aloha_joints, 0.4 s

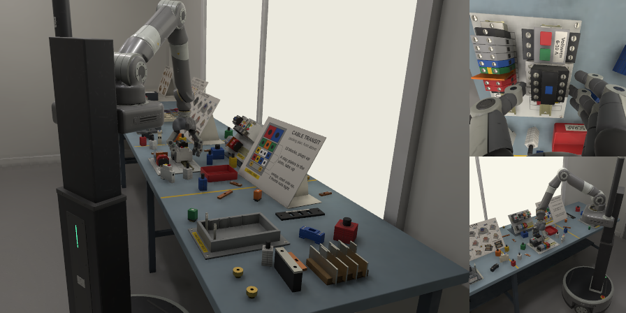R joints -19 53 6 104 -18 27 55, 541 212 66, 0 1 -100, 87 -49 0, 74, tips 0 -50 176, 30 59 178, 0 46 178, -30 60 179. Torso joints 922. Base. Camera -770 -1126 608, 75 59 -29, 62 -78 3
[-0.333, 0.930, 0.098, 1.810, -0.308, 0.468, 0.960, 0.48, 0.000, -0.050, 0.176, 0.030, 0.059, 0.178, 0.000, 0.046, 0.178, -0.030, 0.060, 0.179, 0.922, 0.000, 0.000, 0.000]

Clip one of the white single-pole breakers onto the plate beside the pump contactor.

[-0.338, 0.962, 0.093, 1.790, -0.305, 0.455, 0.964, 0.38, 0.000, -0.029, 0.172, 0.030, 0.059, 0.178, 0.000, 0.015, 0.171, -0.030, 0.060, 0.179, 0.922, 0.000, 0.000, 0.000]
